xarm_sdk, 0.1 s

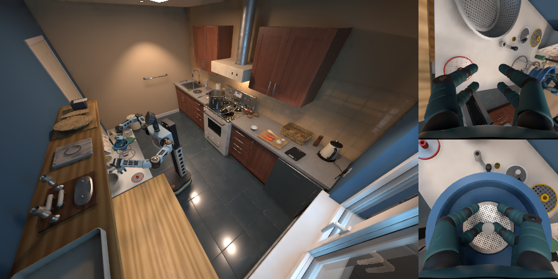R 413 -341 176, 40 34 -85, 65 -76 0, 29, tips 19 -22 131, 19 23 131, -19 13 128, -19 -13 128. L 555 81 227, 1 -51 -86, 3 -86 51, 34, tips 19 25 131, 19 -25 131, -19 -25 131, -19 25 131. Base. Camera 566 1280 1330, -56 -51 -66, -67 74 0
right.set_servo_cartesian([413.0, -340.8, 176.3, 180.0, -31.9, 40.6])
right.set_gripper_position(219)
right.move_thumb(18.6, -22.3, 131.0)
right.move_index(18.6, 22.6, 130.9)
right.move_middle(-18.6, 13.2, 128.1)
right.move_ring(-18.6, -13.4, 128.2)
left.set_servo_cartesian([555.2, 80.6, 227.0, 149.5, 0.2, 2.0])
left.set_gripper_position(256)
left.move_thumb(18.6, 25.0, 131.5)
left.move_index(18.6, -24.9, 130.9)
left.move_middle(-18.6, -24.9, 130.9)
left.move_ring(-18.6, 25.0, 130.9)
base.move(0.0, 0.0, 0.0)

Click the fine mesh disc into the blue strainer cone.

right.set_servo_cartesian([415.1, -335.4, 132.5, 180.1, -31.9, 40.5])
right.set_gripper_position(217)
right.move_index(18.6, 22.2, 130.9)
right.move_middle(-18.6, -1.7, 121.5)
right.move_ring(-18.6, 1.6, 121.7)
left.set_servo_cartesian([579.6, 79.6, 192.3, 151.0, 0.0, 16.5])
left.set_gripper_position(255)
left.move_thumb(18.6, 24.9, 131.5)
left.move_index(18.6, -24.6, 131.5)
left.move_middle(-18.6, -24.6, 131.5)
left.move_ring(-18.6, 24.7, 131.5)
base.move(0.1, 0.1, 0.0)
